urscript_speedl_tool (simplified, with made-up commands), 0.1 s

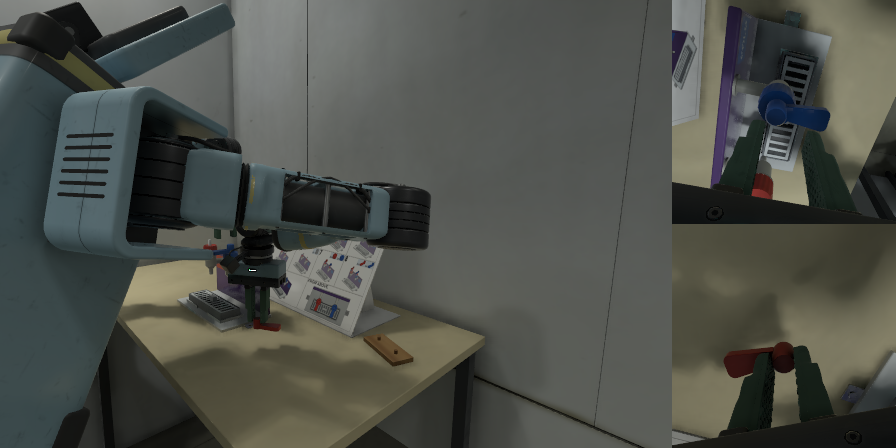R -162 302 723, -1 100 1, -98 -1 20, 18. L -281 155 899, 0 100 0, -73 0 -68, 32. Base. Camera 376, 0 14 99, 100 -1 0

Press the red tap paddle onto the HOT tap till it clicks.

right: speedl(in_tool([0.037, 0.151, -0.205, 0.02, 0.01, 0.77]), a=5)
right: rq_move(254)
left: speedl(in_tool([-0.139, 0.180, -0.012, 0.00, 0.00, 0.00]), a=5)
left: rq_move(181)
set_base([0.000, 0.000, 0.00])
